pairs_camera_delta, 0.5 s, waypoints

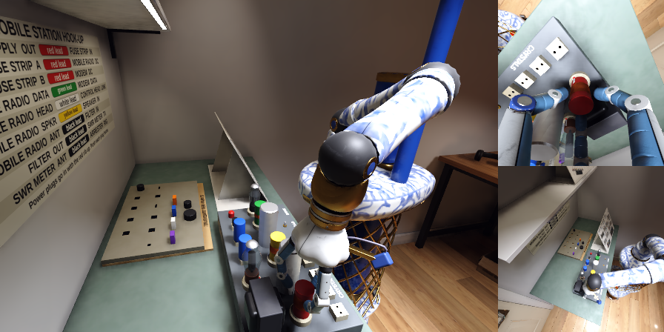R 99 217 441, -14 91 40, -82 13 -56, 42, tips 0 -29 147, 25 15 146, -25 15 146. Base. Camera 497, 3 -92 -40

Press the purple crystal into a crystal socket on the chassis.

position x=-40 y=-78 z=-1 rotation rx=-0.9 ry=-1.1 rz=-1.0 grip=-28 thumb thumb_x=+0 thumb_y=+16 thumb_z=-4 index index_x=-16 index_y=-10 index_z=-6 middle middle_x=+16 middle_y=-10 middle_z=-6 | base forward=+0 left=+0 turn_left=+0.0
